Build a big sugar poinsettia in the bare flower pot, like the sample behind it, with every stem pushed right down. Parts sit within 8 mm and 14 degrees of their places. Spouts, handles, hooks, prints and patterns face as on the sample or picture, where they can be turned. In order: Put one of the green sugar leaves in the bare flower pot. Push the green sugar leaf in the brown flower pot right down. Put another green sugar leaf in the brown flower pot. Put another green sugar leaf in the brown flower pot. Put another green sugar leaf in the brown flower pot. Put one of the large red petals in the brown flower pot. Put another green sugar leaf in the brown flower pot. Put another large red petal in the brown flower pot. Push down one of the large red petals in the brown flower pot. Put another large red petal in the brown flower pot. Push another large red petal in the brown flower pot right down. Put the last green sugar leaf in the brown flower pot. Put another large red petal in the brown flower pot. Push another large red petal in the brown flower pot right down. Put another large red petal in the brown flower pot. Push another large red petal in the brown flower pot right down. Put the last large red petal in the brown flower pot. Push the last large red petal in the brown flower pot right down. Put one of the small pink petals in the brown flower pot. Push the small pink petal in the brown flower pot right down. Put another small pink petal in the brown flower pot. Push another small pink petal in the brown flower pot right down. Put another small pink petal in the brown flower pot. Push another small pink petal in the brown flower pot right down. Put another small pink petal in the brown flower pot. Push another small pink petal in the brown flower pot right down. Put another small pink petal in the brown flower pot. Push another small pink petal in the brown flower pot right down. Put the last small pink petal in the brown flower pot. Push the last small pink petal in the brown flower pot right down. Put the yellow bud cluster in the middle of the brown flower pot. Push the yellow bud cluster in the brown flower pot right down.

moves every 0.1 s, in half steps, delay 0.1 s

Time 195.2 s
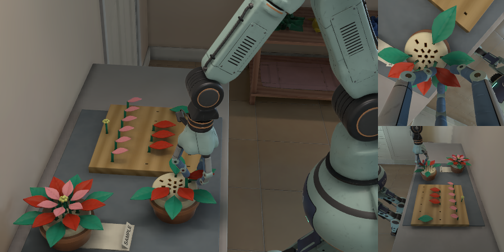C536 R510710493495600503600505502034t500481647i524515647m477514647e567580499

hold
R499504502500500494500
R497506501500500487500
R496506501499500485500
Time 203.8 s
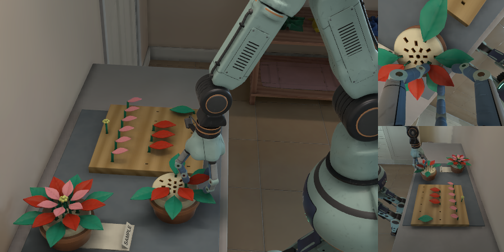C536 R513715493492600500600508496050t500466647i528516646m472516647e566581499

R502478501t500505499
R501464509501504498500
R496464545504514495500t500499500
R490476586507524492500t500497500i500501499
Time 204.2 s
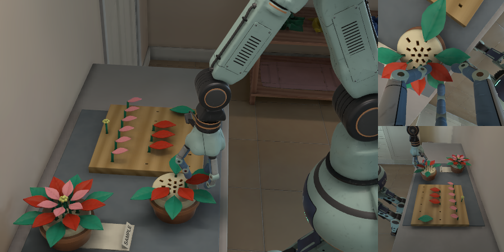C536 R514711494494600500600506495047t500471646i528516647m472517647e570579500

R486494610508532490500
R485510618508536490500
R485518622508538490500
R485520622509536488500
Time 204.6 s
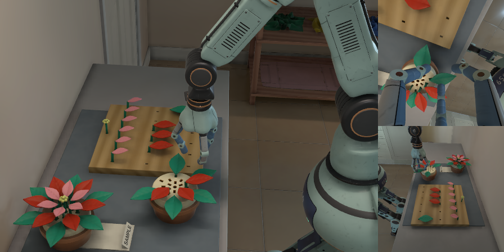C536 R511708515501600505596501474049t500468646i528516646m472517647e567581505

R487522625509536488500
R485522622509536488500
R485522622507536488500
R485522622507536488500
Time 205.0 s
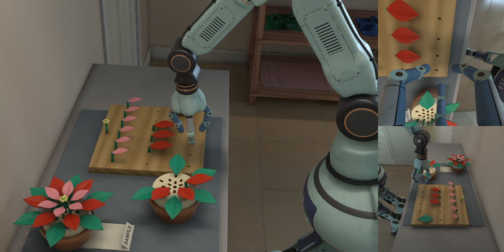C536 R507712542511599508585495448049t500468646i528517646m472517647e556588515

R485522622505536487500
R485522622505536487500
R485522624502536488500
R486520620502536488500
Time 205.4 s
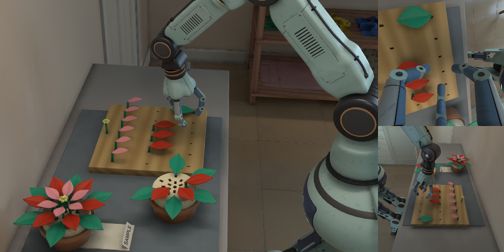C536 R504717568523597506567488427049t500468646i528517646m472517647e546600530

R489520607502532488500
R491518590502526490500
R494518564502518494500
R496516539501510498500
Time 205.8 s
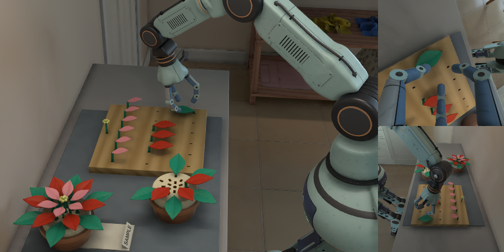C536 R501720591532595499547483413049t500468646i528517646m472517647e539617545

R498510516501504498500
hold
hold
hold
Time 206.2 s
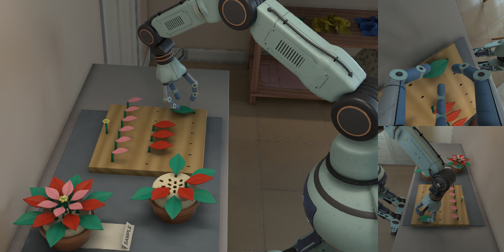C536 R501723596534594498542483411049t500468646i528517646m472517647e538623549

R506514502497498508500t500497500i503501500m498501500
R513528505496498511500
R514530503497498509500i502501500
R506526500498498506500m499500500
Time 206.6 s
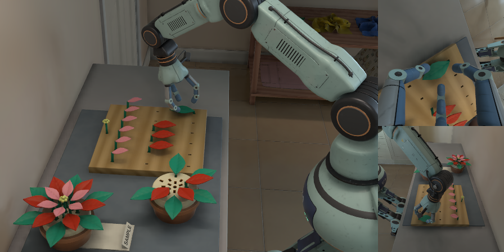C536 R502726597530595497544483412053t500465646i530517646m471517647e539622549

R502520501
R502512501
R503506499
hold
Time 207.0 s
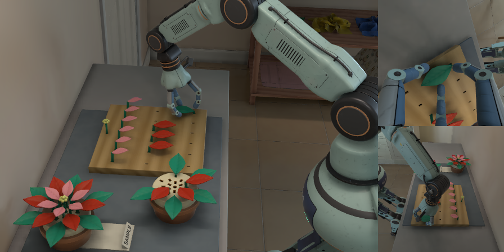C536 R503730597528596496545484412054t500465646i530518646m470517647e539623550

hold
hold
R504500501501502504500
R508498501499504508500
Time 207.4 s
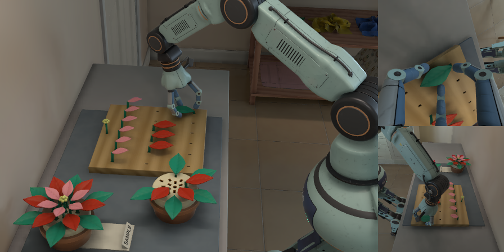C536 R503730597527596496545484412054t500465646i530518646m470517647e539623550

R509498499499504508500
R506498500
R504500499499502502500
R500500500
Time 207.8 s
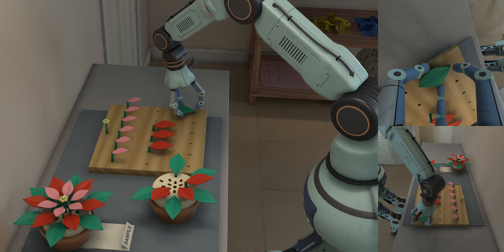C536 R504730597523597495543486411054t500465646i530518646m470517647e541620550

hold
hold
Rt500504500i498499501m503498500
hold
Rt500504500
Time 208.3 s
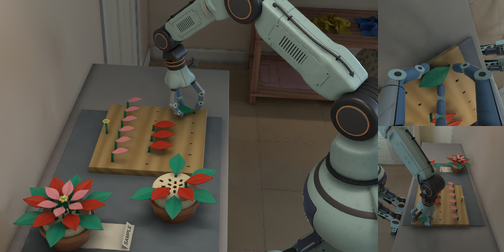C536 R504730597522597495543485411052t500467646i530517647m471517647e541620551

Rt500503500i498499501m502499500
Rt500504500i498499500m503498499
Ri497498500m504498499
Rt500504500i497498500m504497499
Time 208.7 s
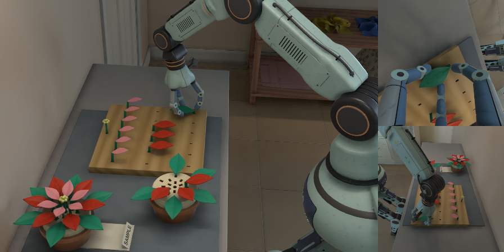C536 R504730597522597495543486411047t500469647i528516648m472516647e541620551

Ri497498500
Rt500503499i497498500m503496499
Rt500503498i497498499m502495499
hold
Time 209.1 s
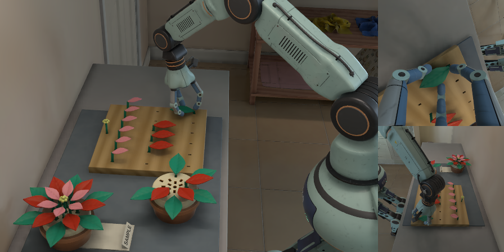C536 R504730597522597495543486411043t500470647i524514647m473516647e541620551

hold
hold
R500496500
R501494498
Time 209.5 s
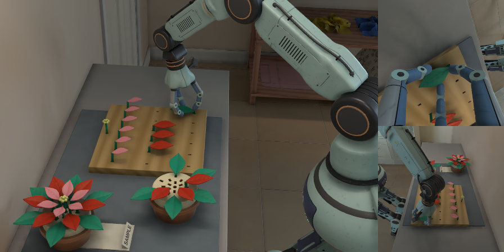C536 R504730597522597495543485411042t500470646i523513647m473515647e541620551

R501492498
R500490500
R500490500
R500492500
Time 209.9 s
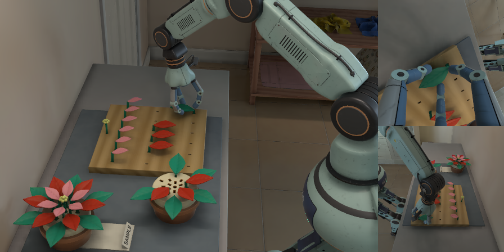C536 R504728596522597495543486411042t500471646i523513647m473515647e542619550

hold
R500498500
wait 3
R501500503
hold
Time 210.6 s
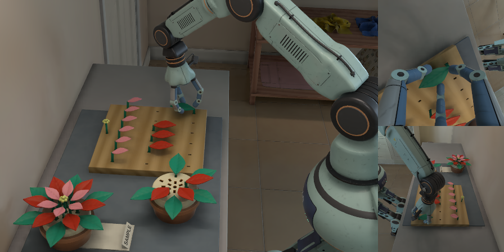C536 R504727596522597495543486411042t500471646i523513647m473515647e542618550

hold
hold
R500502500
R500506500
R498508499
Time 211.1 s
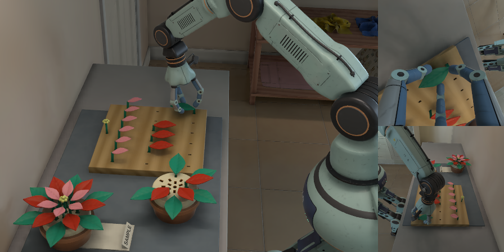C536 R505728597522597495543485411042t500471646i523513647m473514647e542618550

R498510499
R500510500
R500508500
R500506500
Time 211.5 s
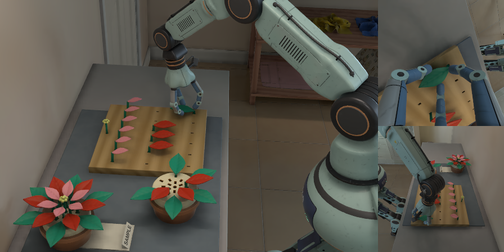C536 R504730597522597495543485411042t500471646i523513647m473514647e542619551

hold
hold
R500500500
Rt500499500i498499500m501501500
Rt500499500i499500500m501500500
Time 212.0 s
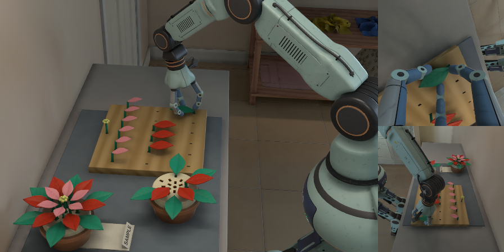C536 R504730597522597495543485411042t500471646i523513647m473514647e541620551

Ri501501500m499500500
Rt500498500i504502500m497501500
Rt500496500i506503500m495502500
Rt500496500
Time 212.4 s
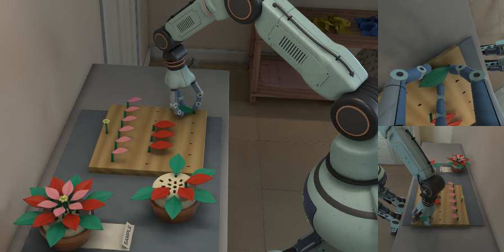C536 R504730597522597495543485411044t500469646i523513647m472515647e541620551

Rt500498500i506503500m498501500
Rm500501500
Ri503502500
hold
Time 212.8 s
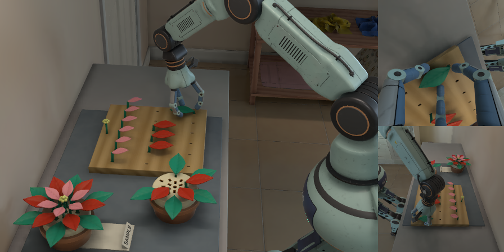C536 R504730597522597495543485411054t500465646i529517647m469517647e541620551

R500502500t500499500
hold
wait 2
Rt500503501i498499501m503499500
hold
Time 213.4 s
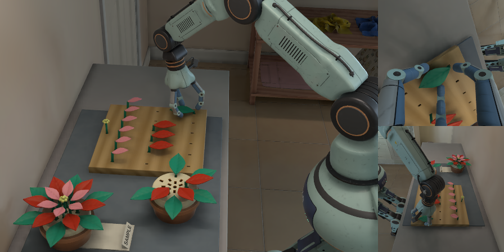C536 R504730597522597495543485411055t500465646i531518647m469518647e541620551

Rt500504500
Rt500503500i497499500m503498500
Ri497498500
Rt500502500i497498500
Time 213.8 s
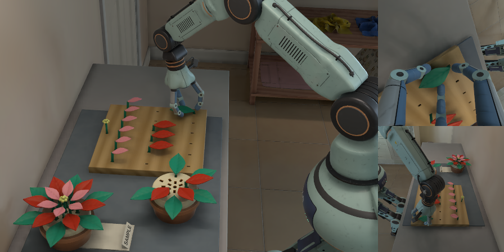C536 R504730597522597495543485411049t500468647i528516648m472517647e541620551

Rt500503499i497498500m503498500
Rt500504499i497498500m503497500
Rt500505498i497498499m503497499
Ri496498499m504496499
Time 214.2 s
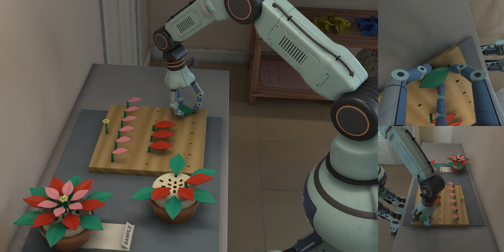C536 R504730597522597495543485411045t500470647i525514648m473516648e541620551

hold
hold
hold
R500498500
R500494500
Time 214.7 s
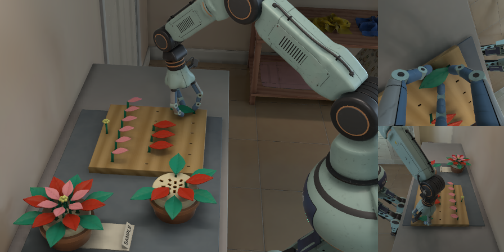C536 R504730597522597495543485411041t500471646i521513647m473516647e541620551

R502492501
R502490501
R500490500
R498492499
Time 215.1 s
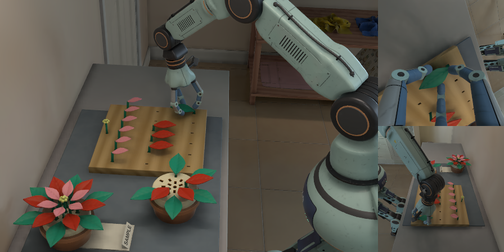C536 R505729597522597495543485411040t500472646i521512647m473516647e542619550

hold
R500498500
hold
hold
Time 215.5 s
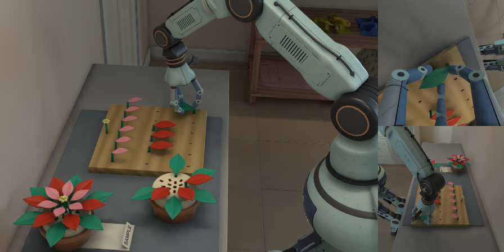C536 R504728597522597495543485411040t500472646i521512647m474516647e542618550

hold
R499498502
R499494502
R500492500
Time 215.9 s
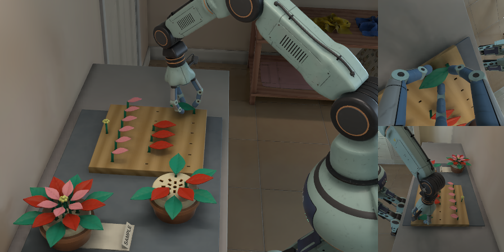C536 R504727597522597495543485411040t500472646i521512647m474516647e542618550

R500488500
R500486500
R500480500
R497466490
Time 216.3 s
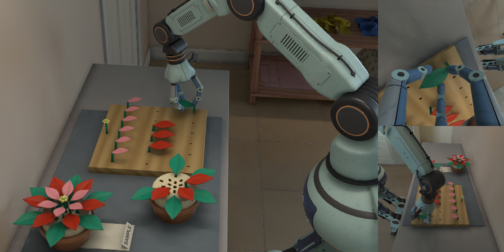C536 R504724597522597495543485411040t500472646i521512647m474516647e543617550

R494452475500502500500
R485454437500510500500
R475466399500516500500
R469472380501518498500
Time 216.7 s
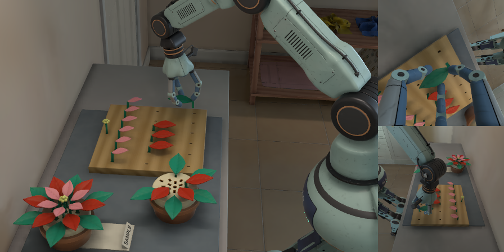C536 R502716587522597494539486409040t500472646i521512647m474516647e544610544

R468472378501518498500
R468472378500518500500
R470472376500520500500
R470474376500520500500
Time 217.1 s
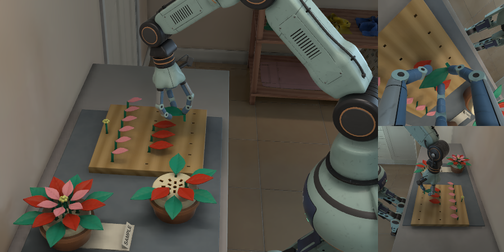C536 R496710560521597493526487404040t500472646i521513647m474516647e545601530

R470474378500518500500
R470474378498518499500
R470476378499518497500
R468484376499520497500
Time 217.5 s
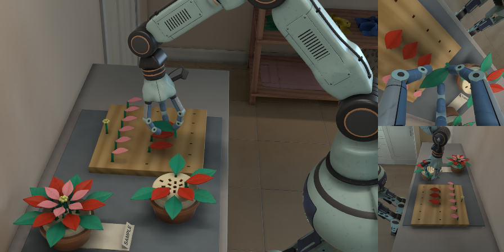C536 R490704533521597491512488401040t500472646i521513647m474516647e546596518

R470496378500520500500
R473510392500516500500
R478522409498514499500
R484530439498510499500
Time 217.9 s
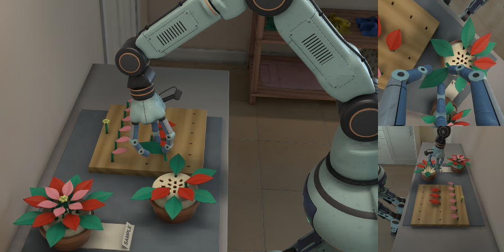C536 R485704508520597489499489401040t500472646i521513647m474516647e544596508

R491530467
R497518486499502502500
hold
hold
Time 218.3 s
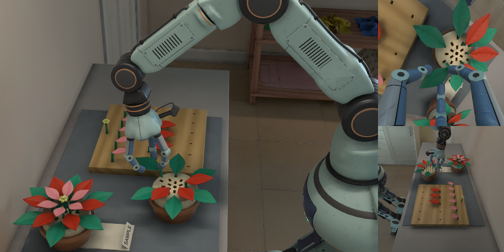C536 R483709502520597488496489401040t500472646i521513647m474516647e541598505

hold
R500510506497500503500
R500518511494500504500
R501516509494500504500
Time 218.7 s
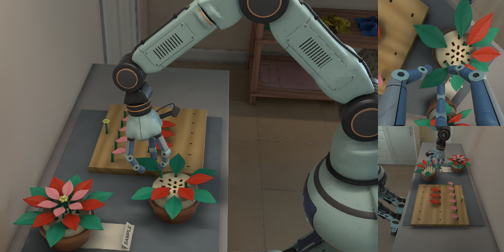C536 R483710502518597487496487401040t500472646i521513647m474516647e541598505

R499510502495498502500
R501506498497498503500
R502504501496498505500
R504502501498498510500
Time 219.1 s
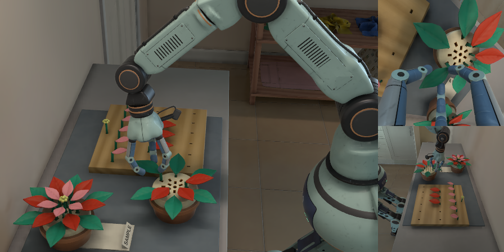C536 R483713503516597483497484401040t500472646i521513647m474516647e541599507

R504502501502500513500
R503502499503500510500
hold
hold
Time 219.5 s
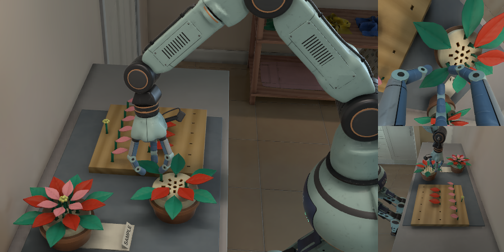C536 R484713503509598484499484401040t500472646i521513647m474516647e544596507

hold
R503500499502502505500
R503502497507504511500
R501504496507502511500
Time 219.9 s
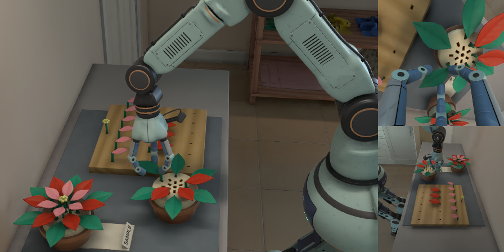C536 R484713503507599485498485401040t500472646i521512647m474516647e544596506

R501508498506502506500t500498501i498499500m502498499
R500510500505502504500t500497502m503497499
R498508499t500496501
Rt500498501i498499500m504496499
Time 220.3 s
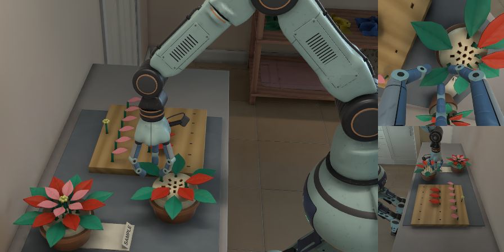C536 R484715503502599489498489401042t500468647i522512647m474515647e546594505

R500502500
Rt500503499
hold
hold
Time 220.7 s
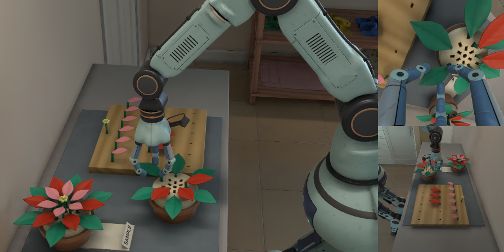C536 R484715503502599489498489401042t500467648i522511647m475514647e546594505

R500506500502500501500
R498510499
R498512499502500501500
R500512500
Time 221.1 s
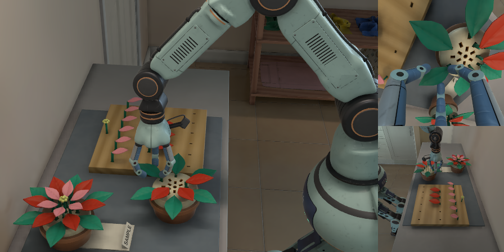C536 R484716502502599490498490401041t500468647i522511647m475514647e546594505

R500510500
R500508500
Rt500504499m501500499
Rt500506498i499500500
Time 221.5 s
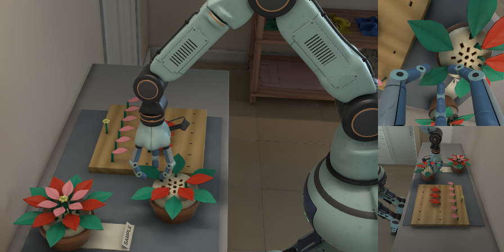C536 R484717502502599490498490401042t500468647i521511647m474514647e545595505

Rt500507498
Rt500507498
Rt500505499m501498499
R500500500t500501500i500499500m501499500
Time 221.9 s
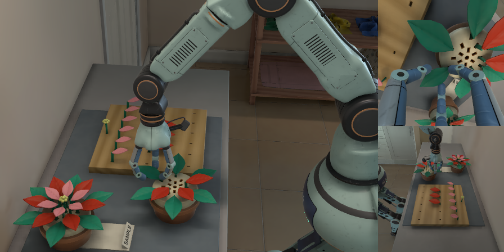C536 R484717502502599490498490401042t500470646i522512647m474517647e545595505

R500498500t500498500i501500500m499500500
R498496499t500495500i503501500m497501500
R500492500t500494500i505503500m495502500
R501476503500504500500t500494500i508505500m496501500
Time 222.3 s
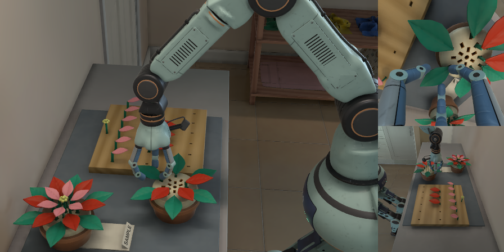C536 R484717502501600490498490401046t500467647i523513647m472518647e545595505

R502464507502512501500t500499500m498500500
R501470520502538501500
R502484530502564501500
R503496539503578499500
